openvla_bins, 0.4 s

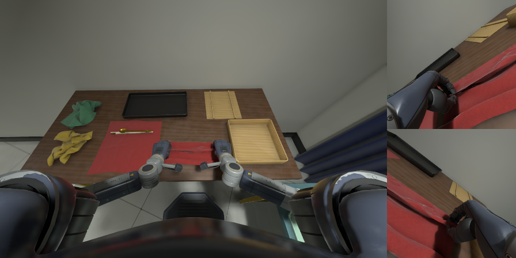R 120 110 703, -4 26 96, 0 -96 26, 0, tips 15 42 122, 21 56 124, 5 56 124, -13 53 122, -28 56 109. L -135 116 699, 5 27 96, 0 96 -27, 1, tips 16 -43 122, 21 -58 124, 4 -60 124, -12 -56 122, -28 -58 109. Base. Head 0 57. Camera 673, 0 -54 -84

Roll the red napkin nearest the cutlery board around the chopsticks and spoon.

128 129 126 128 128 128 0 128 125 130 127 130 129 128 129 129 128 130 128 128 129 128 128 130 127 128 128 128 4 127 131 129 128 127 129 128 127 129 128 127 128 128 126 128 128 128 128 128 128
